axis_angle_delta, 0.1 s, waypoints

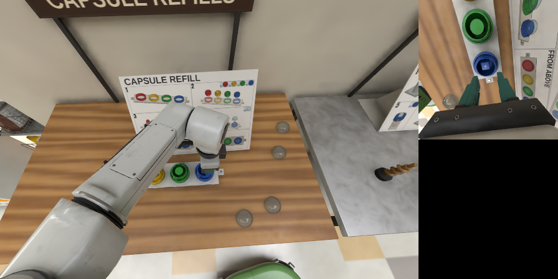R 684 131 88, 0 0 -100, 98 -20 0, 40. Base. Head -15 62. Camera 504 179 609, 45 -12 -88, -26 -97 0

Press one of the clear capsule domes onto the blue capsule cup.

position: 0.1 -4.7 1.7; rotation: 0.26 -0.24 0.94 0.3; gripper: 7.4
base: 0.0 0.0 0.0
head: 0.0 -0.1
